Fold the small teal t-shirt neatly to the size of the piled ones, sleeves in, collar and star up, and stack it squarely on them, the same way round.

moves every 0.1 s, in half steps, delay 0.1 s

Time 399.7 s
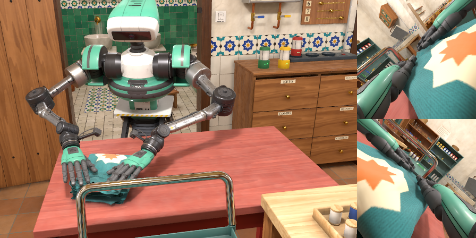C521 R423656503516592464536461415028t555604574i526641600m504654602r482645598l461621588e353614607 L460656500479592467550539577028t555396575i526359601m504347602r482355598l460377585e547610589

R500508500 L500508500
R500508500 L500508500
R500506500 L500506500l500501501
R500504500i501503496
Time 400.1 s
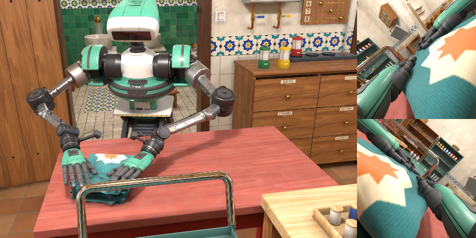C521 R423658503516592464536461415029t555604574i526641600m504654602r482645598l461621588e353615607 L460658500479592467550539577028t555396575i526359600m504347602r482355598l460376584e547611589

Ri501503496l500499500 Ll500501501
Ri501503495
R500500500i501504494
Ri501502496l499504495
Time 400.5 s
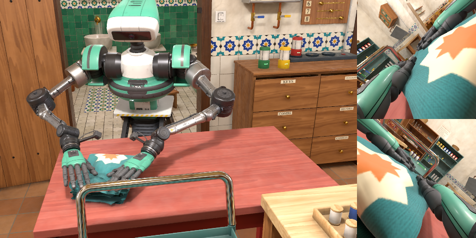C521 R423658503516592464536461415029t556604574i526642599m504654602r482645598l461619590e353615607 L460658500479592467550539577028t555396575i526359600m504347602r482355598l460377585e547611589

Ri501502495
Ri500502495l499504495
Ri500502496
Ri499500500
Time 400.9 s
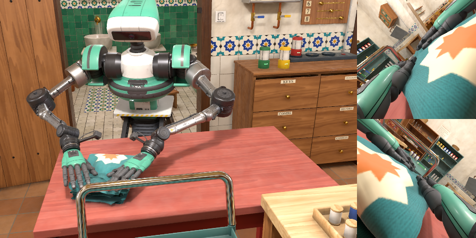C521 R423658503516592464536461415030t556604574i527644595m504654602r482645598l461621588e353615607 L460658500479592467550539577028t555396575i526359600m504347602r482355598l460377585e547611589

Ri500499502
Ri500498503
Ri500499502
Ri500500501
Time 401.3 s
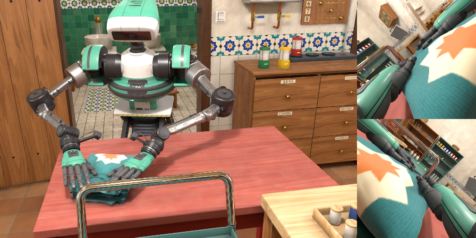C521 R423658503516592464536461415030t556604574i527643596m504654602r482645598l461621588e353615607 L460658500479592467550539577028t555396575i526359600m504347602r482355598l460377585e547611589

hold
hold
hold
hold
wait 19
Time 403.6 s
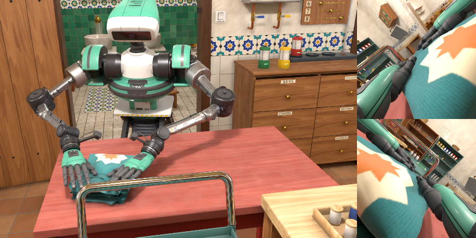C521 R423658503516592464536461415030t556604574i527644597m504654602r482645598l461621588e353615607 L460658500479592467550539577028t555396575i526359600m504347602r482355598l460377585e547611589

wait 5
Rl500499500
hold
hold
Rl499504495
hold
R500496500 L500494500
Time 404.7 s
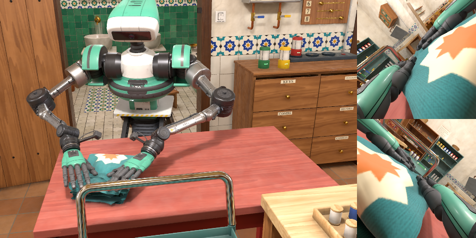C521 R423658503516592464536461415030t556604574i527644597m504654602r482645598l461619590e353615607 L460658500479592467550539577028t555396575i526359600m504347602r482355598l460377585e547611589

R500488500 L500486500
R500478500 L500480500
R500474502 L500478502
R500474502 L500476502
